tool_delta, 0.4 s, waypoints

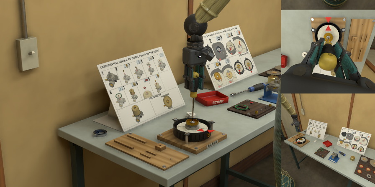R 201 577 1712, 1 100 1, -87 1 -49, 31. Camera 809, 0 34 94, 100 1 0

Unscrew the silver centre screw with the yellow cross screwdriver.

R498499503500499402470
